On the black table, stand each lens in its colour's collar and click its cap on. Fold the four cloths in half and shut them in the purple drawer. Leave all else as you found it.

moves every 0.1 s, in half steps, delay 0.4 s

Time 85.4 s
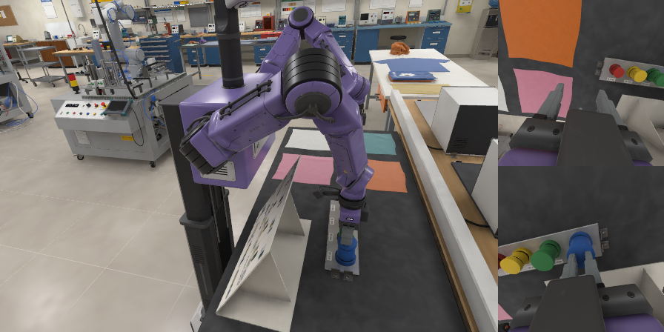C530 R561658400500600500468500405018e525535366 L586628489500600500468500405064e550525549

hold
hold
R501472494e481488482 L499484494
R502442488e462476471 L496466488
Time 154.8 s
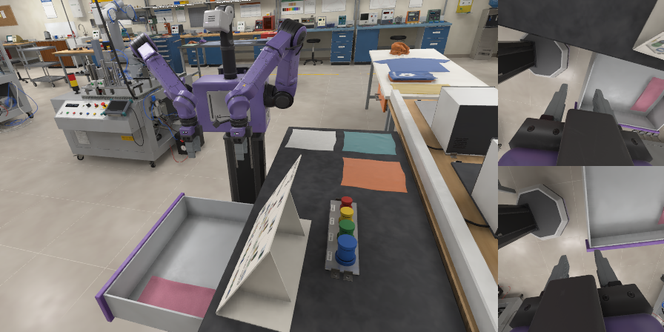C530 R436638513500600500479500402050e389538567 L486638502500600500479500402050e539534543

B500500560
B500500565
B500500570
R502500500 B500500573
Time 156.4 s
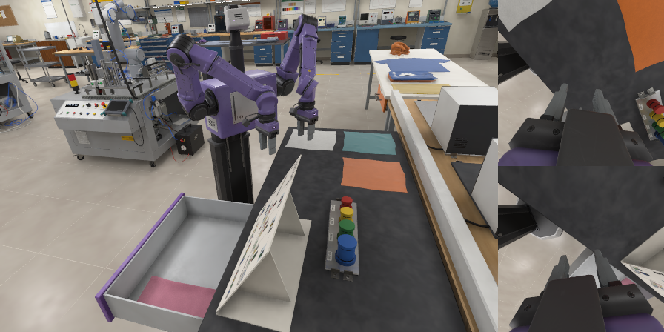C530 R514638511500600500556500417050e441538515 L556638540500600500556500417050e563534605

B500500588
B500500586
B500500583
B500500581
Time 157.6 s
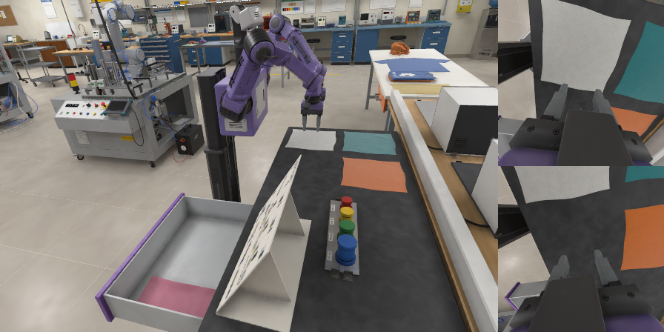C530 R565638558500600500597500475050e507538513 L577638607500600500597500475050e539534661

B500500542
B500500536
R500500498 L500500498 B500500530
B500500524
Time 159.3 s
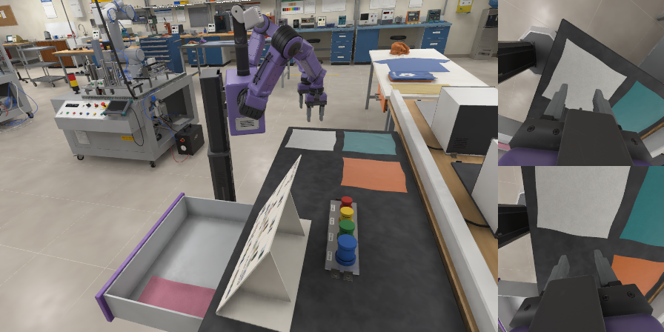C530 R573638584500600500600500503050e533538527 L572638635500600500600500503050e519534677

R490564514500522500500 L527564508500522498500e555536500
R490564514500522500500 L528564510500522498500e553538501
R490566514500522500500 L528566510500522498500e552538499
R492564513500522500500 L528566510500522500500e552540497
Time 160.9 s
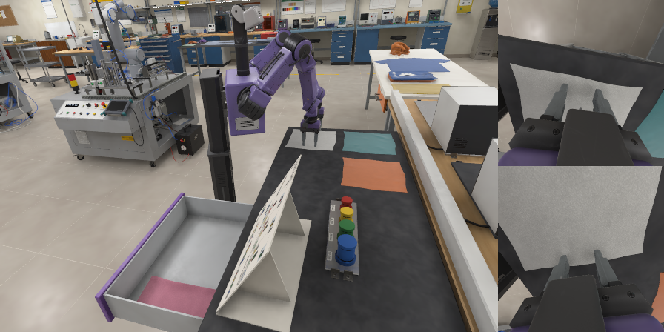C530 R569675591500600500595500469050e547548555 L585675639500600500595500470050e547554673

hold
hold
R500506500500500500495 L500506500500500500495
hold
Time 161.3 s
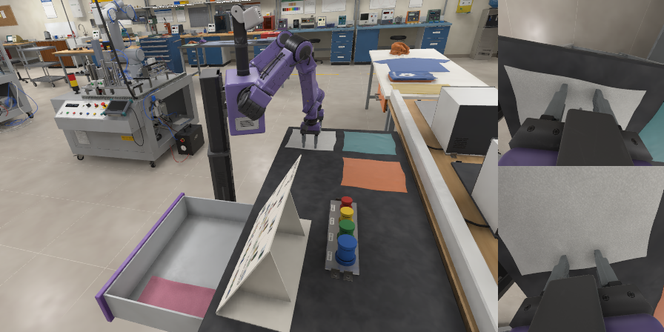C530 R570677591500600500595500469050e548549557 L585677639500600500595500470050e548555672

R500506500
hold
R500506500500500500497 L502506498500500500496
hold
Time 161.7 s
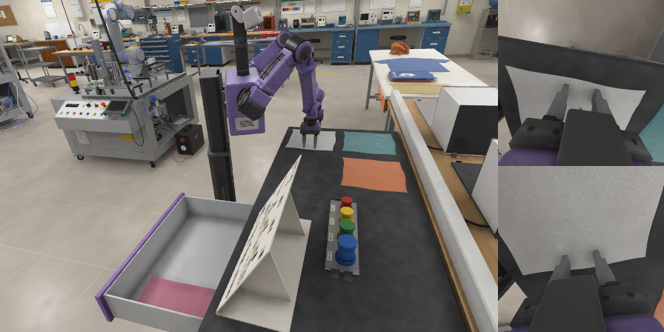C530 R569677591500600500595500469045e548549556 L585678639500600500595500470046e548555672

hold
hold
R502506500500500500495 L502506500498500500496
hold
hold
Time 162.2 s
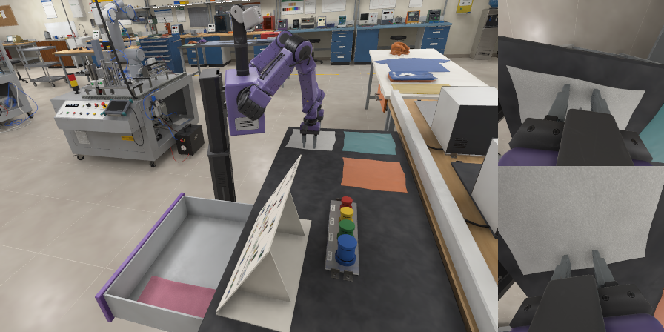C530 R569677591500600500595500470043e548549557 L585678639500600501595500470042e548555672

hold
R502506500500500500496 L502506500500500500496
hold
hold
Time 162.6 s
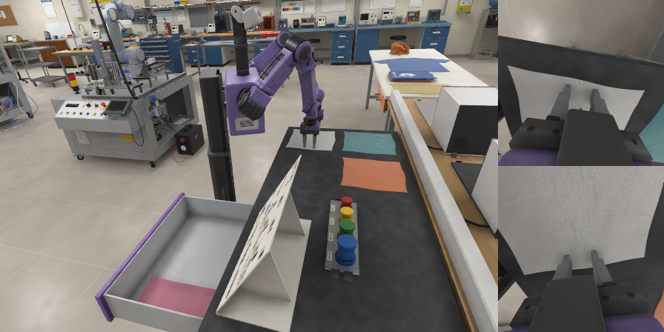C530 R569677591500600500595500470039e548549557 L585678639500600500595500470039e548555672

hold
R502506500500500500496 L502506500500500500495
hold
hold
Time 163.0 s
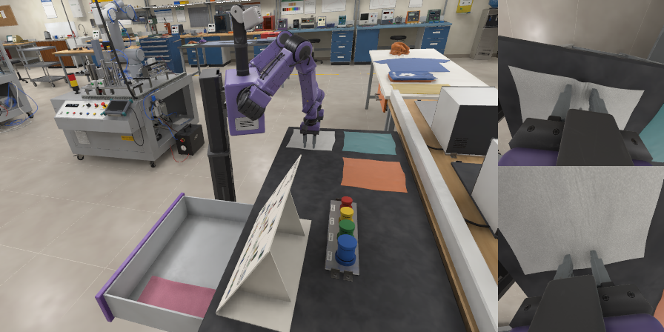C530 R569677591500600500595500470035e548549557 L585678639500600500595500470036e548555672

hold
R502506498500500500495 L500506500498500500496
hold
hold
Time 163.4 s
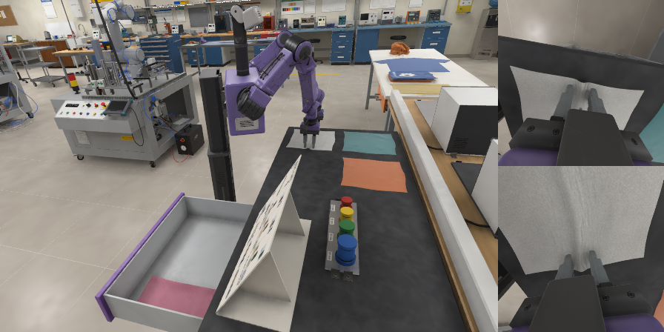C530 R569677591500600500595500470032e548549557 L585678639500600501595500470032e548555672

hold
R502506500500500500496 L502506500500500500496
hold
hold
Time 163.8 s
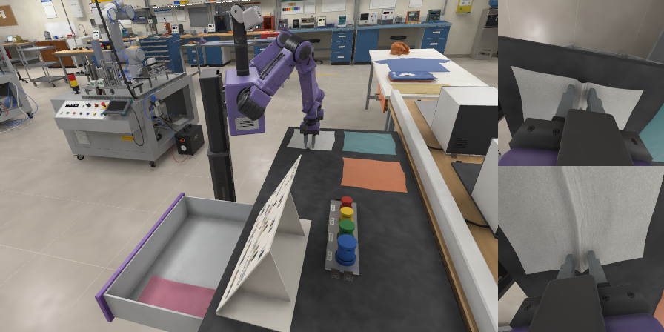C530 R569677591500600500595500470028e548549557 L585677639500600500595500470028e548555672

hold
R502506500500500500495 L502506500500500500496
hold
hold
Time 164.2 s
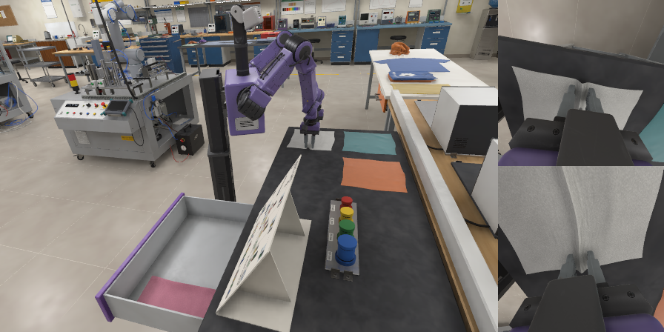C530 R569677591500600500595500470025e548549557 L585678639500600500595500470025e548555672

hold
R502506498500500500496 L502506500500500500496
hold
hold
hold
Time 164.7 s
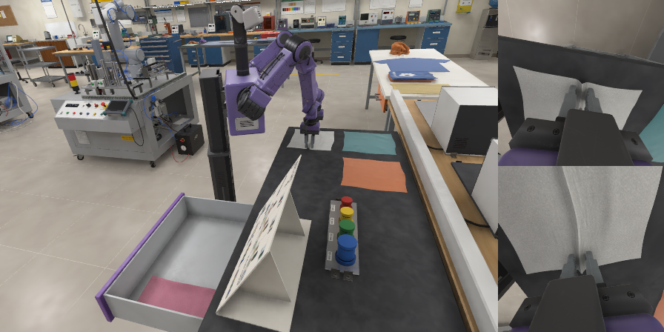C530 R569677591500600500595500470020e548549557 L585678639500600500595500470021e548555672

R502506500500500500496 L502506500498500500495
hold
hold
hold
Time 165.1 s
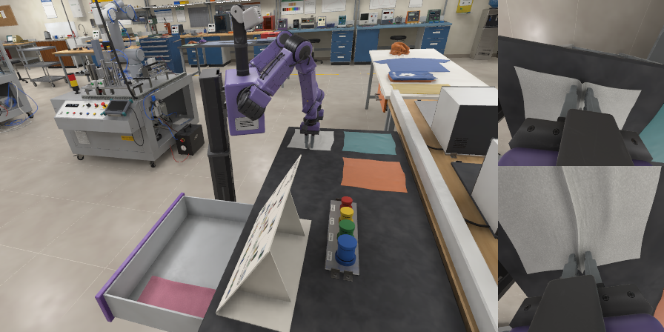C530 R569677591500600500595500470017e548549557 L585678639500600500595500470018e548555672

R502506498500500502493 L502506500500500500493
R502506498500500502493 L502506500500500500493
L502506500500500500495
R502506498500500500500
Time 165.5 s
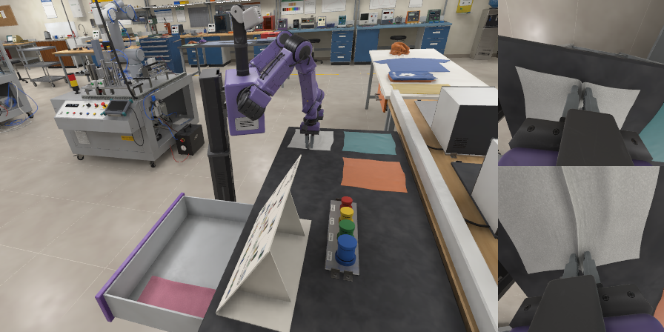C530 R569677591500600500595500470014e548549557 L585677639500600500595500470014e548555672

hold
hold
hold
hold
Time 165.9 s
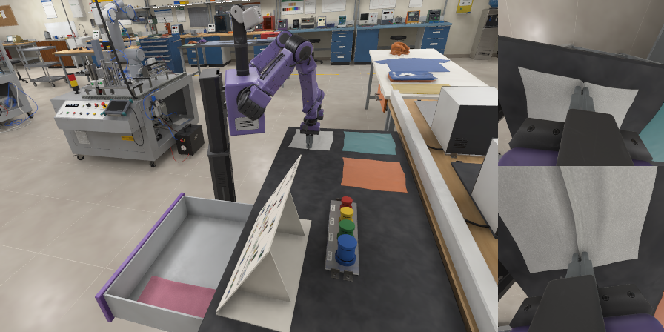C530 R569677591500600500595500469005e548549556 L585678639501600500595500470002e548555672

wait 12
R502506498500500500495
hold
hold
hold
hold
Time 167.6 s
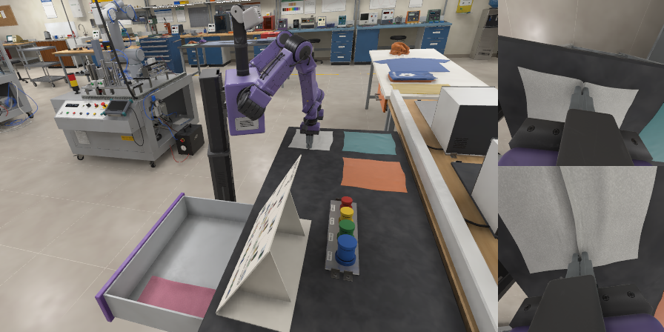C530 R569677591500600500595500469005e548549556 L585678639501600500595499470002e548555672

hold
R502496498 L502496500
R502486498 L502486500
R502474500 L502476500
R500466500 L500464498
R498454500 L498454498
R500444500 L498444500
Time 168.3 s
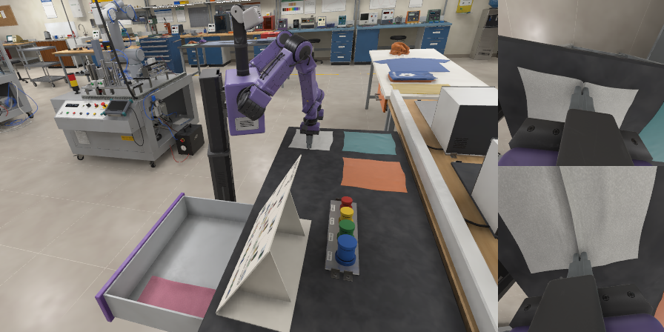C530 R569677591500600500595500469002e548549556 L585677639501600500595499470002e548555672

R500438500 L500438500e469472525
R500434500 L500434500e467472527
R500432500 L500432500
R500432500 L500430500
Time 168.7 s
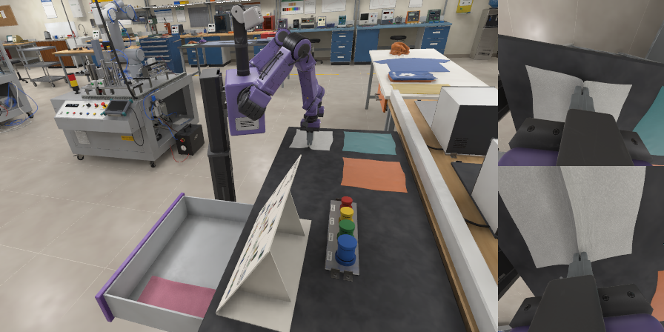C530 R569672591500600500595500469002e546546554 L585672639501600500595499470002e545552673

R500432500 L500430500
R500432500 L500432500
R500432500 L500432500
R500434500500498500500 L498434500e466480519
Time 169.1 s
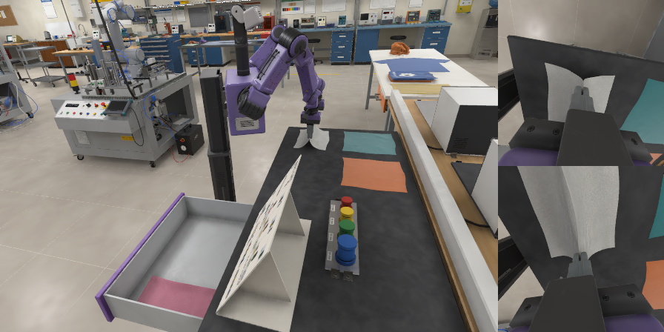C530 R570662591500600500595500469002e541542548 L585662639501600500595499470002e540548677

R506442497500490500500 L488444500500490502500e465478513
R511454494500480500500 L478454499500480502500e464476505
R517464492500472502500 L467464498500470500500e459474496
R521470491500468500500 L463470497500466500500e456472492
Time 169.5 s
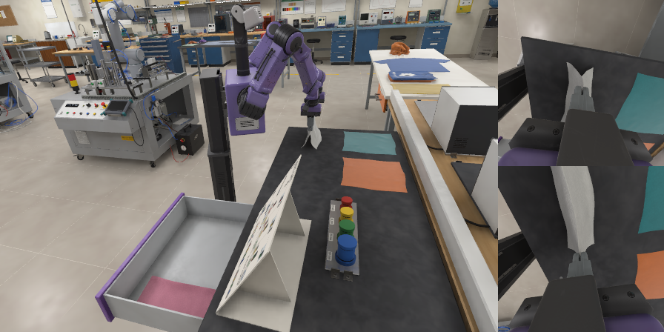C530 R570652591500600500595500469002e536538542 L585652639501600500595499470002e535544679

R521472489500466500500 L461472497500466500500e456472492
R521472491500464500500 L459472498500466500500e456474490
R521472491500464500500 L460470500500466502500
R521472491500466500500 L462472499500466502500
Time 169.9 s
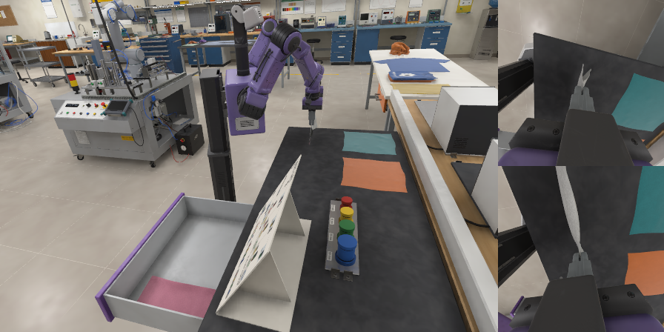C530 R571644590500600500598500479002e533537537 L582644639500600500598500479002e529540681

R515480494498476500500 L472480500500474502500
R509488495
hold
R502498500500498500500
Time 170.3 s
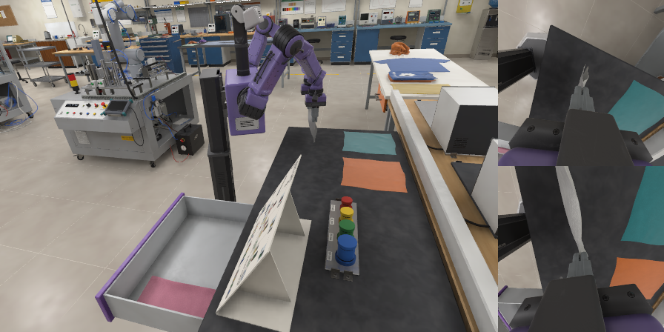C530 R574640589500600500600500497002e535538532 L576640639500600500600500497002e522536679

L500500500
R500500500
hold
hold
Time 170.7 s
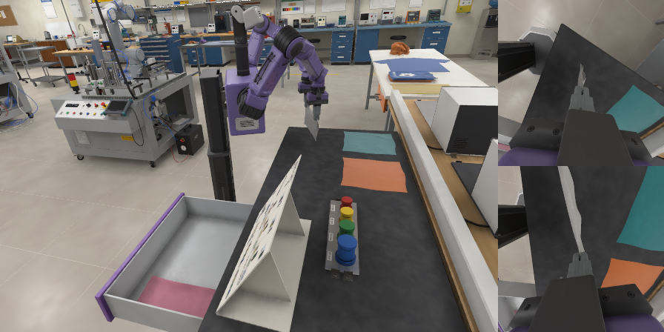C530 R576638588500600500600500505002e535539529 L573638639500600500600500506002e518534678

hold
hold
hold
hold
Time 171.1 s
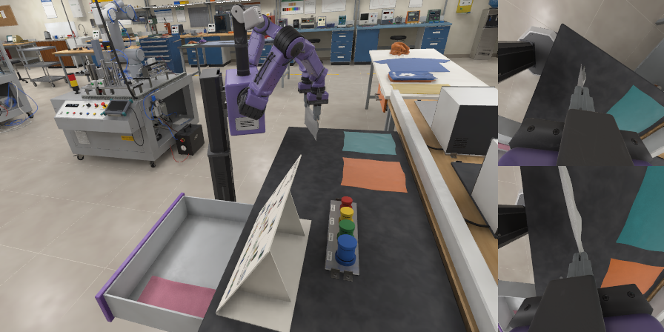C530 R576638588500600500600500506002e535539529 L573638638500600500600500506002e518534678

hold
hold
hold
hold
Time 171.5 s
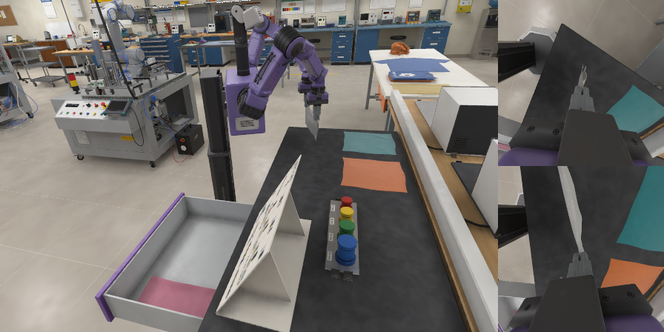C530 R576638588500600500600500506002e535539529 L573638638500600500600500506002e518534678

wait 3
B500500497
B500500491
B500500484
B500500477
R500500498 B500500471
L500500498 B500500466
B500500461
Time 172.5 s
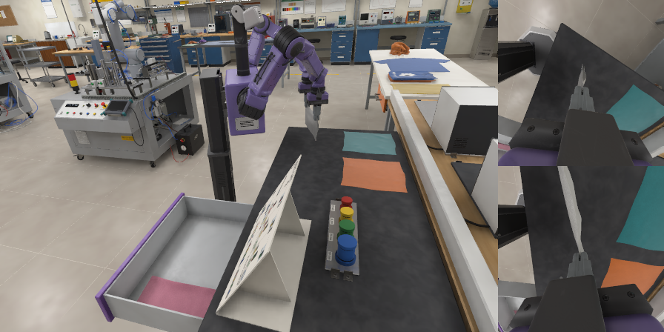C530 R576638587500600500600500505002e535539529 L573638638500600500600500505002e519534678

B500500455
R500500498 B500500449
B500500444
L500500498 B500500440
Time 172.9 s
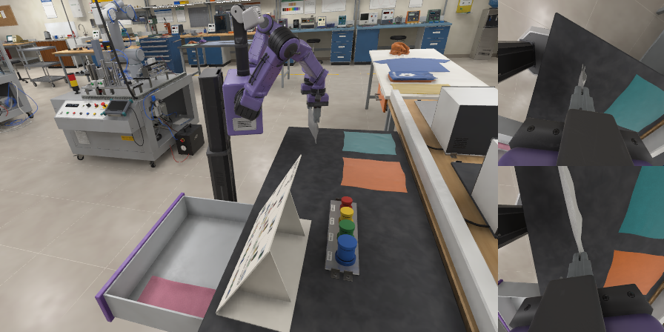C530 R574638579500600500600500497002e529539524 L576638630500600500600500497002e524534674

B500500435
B500500431
B500500427
B500500424
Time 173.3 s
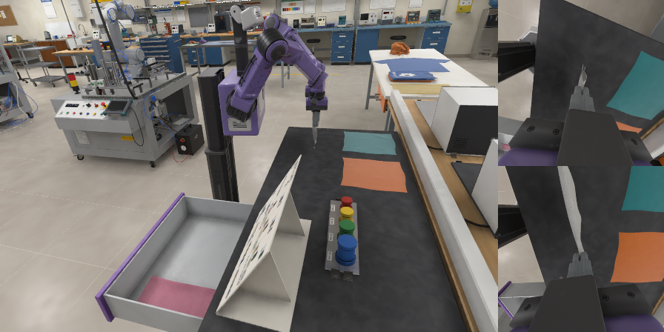C530 R570638566500600500599500483002e517539518 L579638616500600500599500483002e534534667

L500498498500502498500 B500500421
B500500418
B500500415
B500500413
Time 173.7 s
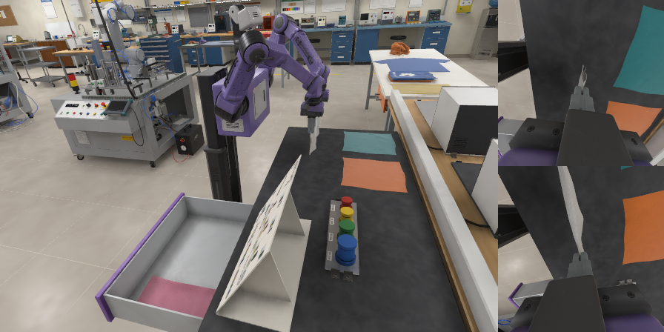C530 R561638548500600500593500464002e500539511 L579638596500600500594500465002e546534654

R498500500 B500500411
B500500410
R498498500 B500500409
B500500409
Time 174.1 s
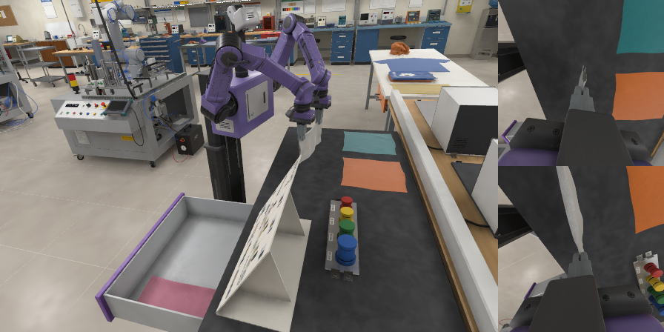C530 R547638530500600500583500444002e479539508 L575638572500600500582500443002e556534637

B500500409
B500500410
B500500411
B500500412
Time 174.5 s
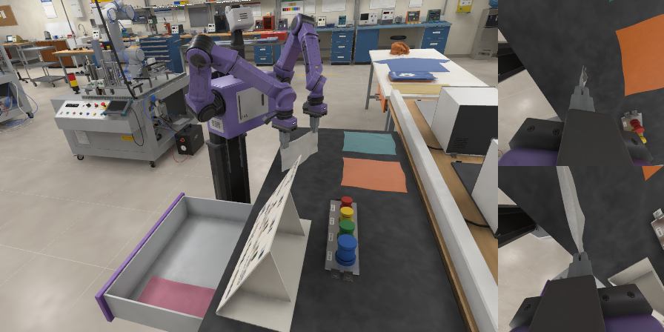C530 R526638515500600500566500425002e455539511 L564638548500600500565500424002e562534616

B500500414
B500500416
B500500419
B500500421
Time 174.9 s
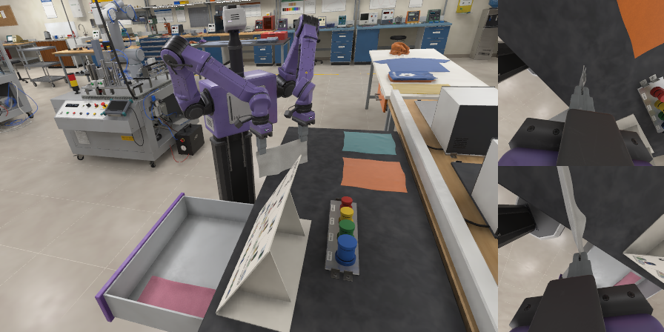C530 R502638505500600500544500410002e432539520 L547638527500600500544500410002e562534594

B500500425
B500500429
B500500433
L502500502 B500500437
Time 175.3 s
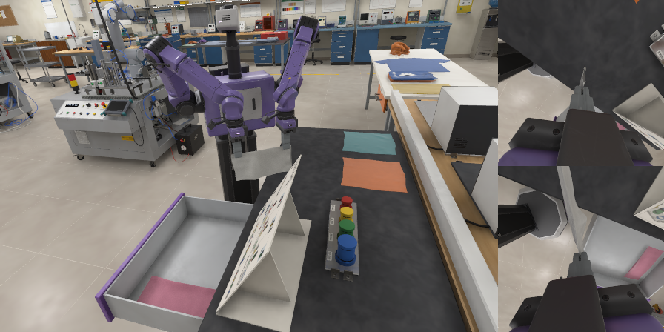C530 R478638502500600500521500402002e413539533 L527638512500600500521500402002e558534573

B500500442
B500500448
B500500453
R502500500 L502500500 B500500458
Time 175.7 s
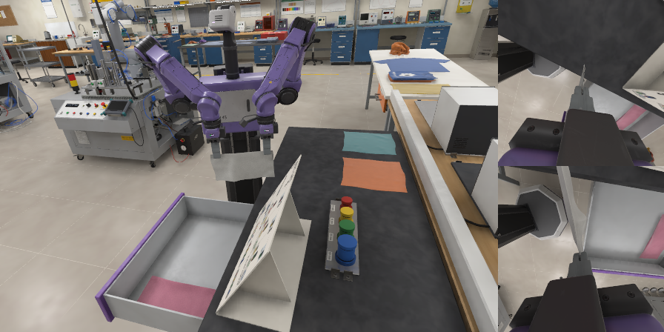C530 R457638504500600500501500400002e401539548 L508638504500600500500500400002e550534557

B500500463
L502500500 B500500469
B500500475
B500500481
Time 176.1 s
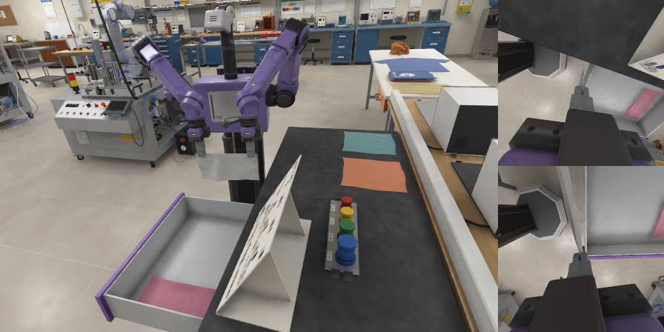C530 R442638508500600500485500401002e393539560 L492638501500600500485500401002e543534546

B500500487
R502500500 L502500500 B500500493
B504500498
B514500500
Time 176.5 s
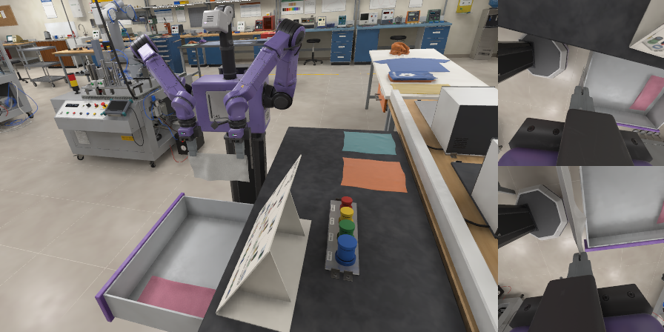C530 R434638512500600500476500403002e390539568 L483638499500600500476500403002e537534540

B528500500
L499502494502498500500 B541500500
B552500500
B560500500
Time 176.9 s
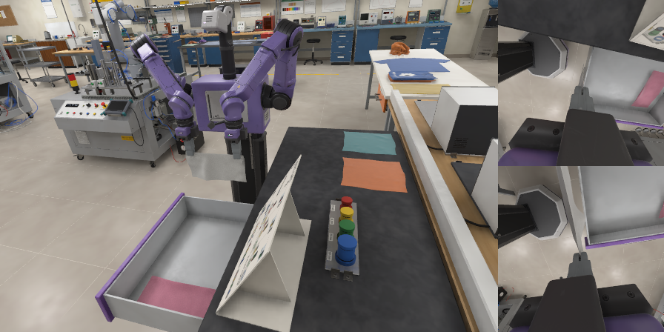C530 R431638513500600500473500404002e389539570 L480638499500600499473499404002e535534539

B564500500
B565500500
B562500500
L500500500 B556500500
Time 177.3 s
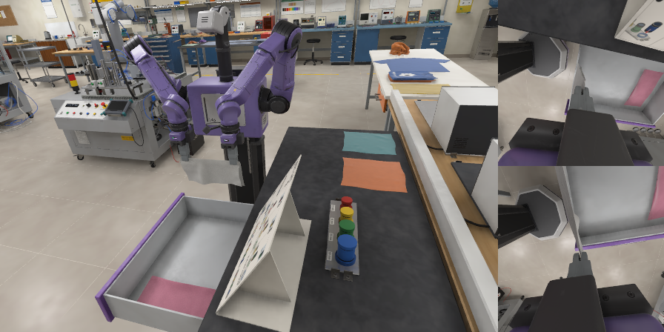C530 R428638498500600500473500404002e385539555 L476638485500600500474500404002e531533524

B546500500
B534500500
B520500500
hold
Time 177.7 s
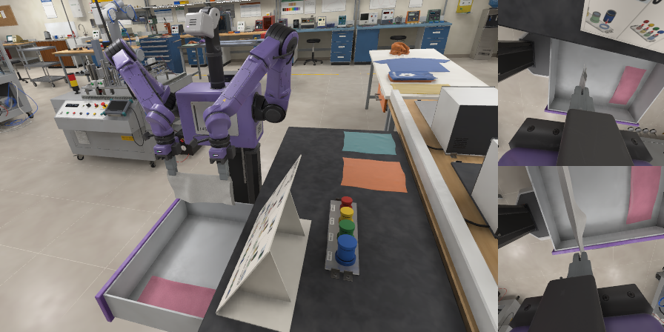C530 R420638472500600500473500404002e378539530 L469638459500600500474500403002e525533499

hold
L503498506
hold
hold
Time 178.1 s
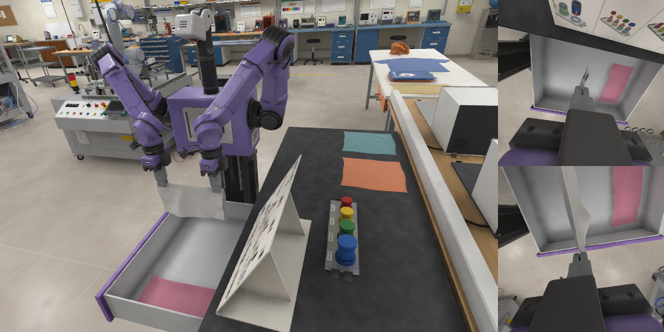C530 R416638457500600501473501404002e374539515 L465638444500600500474500403002e520534484

hold
hold
hold
hold
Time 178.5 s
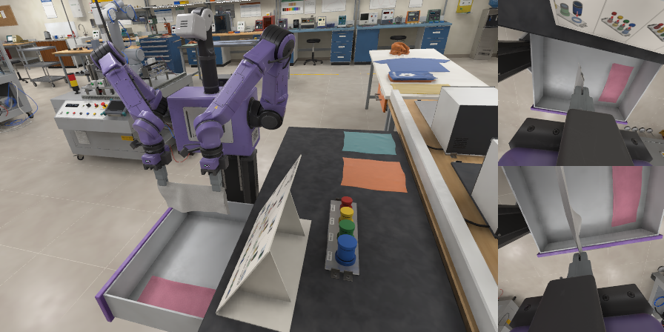C530 R417638458500600500473500404002e374539515 L465638445500600500474500403002e520533484

hold
hold
hold
hold
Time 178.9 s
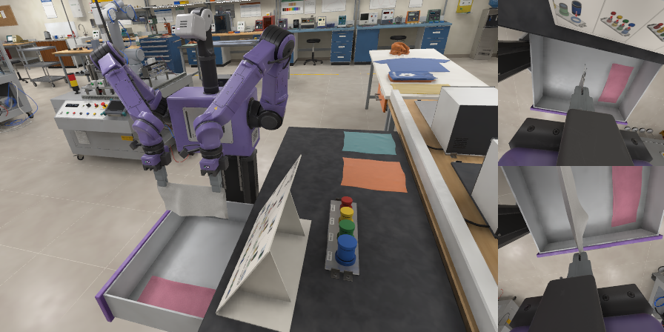C530 R416638458500600500473500404002e374539515 L465638444500600500474500403002e520534484

hold
hold
hold
hold
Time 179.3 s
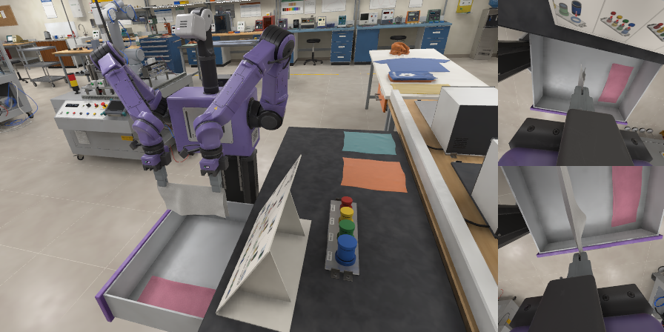C530 R416638458500600500473500404002e374539515 L465638444500600500474500403002e520534484

hold
hold
hold
hold
